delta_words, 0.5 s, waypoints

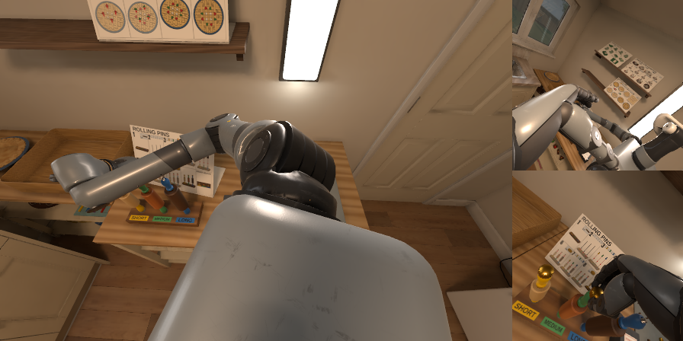R -419 538 350, -1 100 -1, 7 1 100, 18, tips 17 29 124, 25 64 125, 6 64 124, -14 43 56. L -206 0 -314, 55 24 80, 82 1 -57, 96, tips 17 13 122, 29 -106 123, 6 -107 125, -18 -107 121. Base. Head -71 54. Camera 835, 0 81 59, 100 0 0

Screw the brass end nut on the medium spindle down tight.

R near 2 cw 10 tipright 1 close 15t503519494i499489497m500492497r500500500 L right 0 tipaway 0t500500500 B500500500 E501500
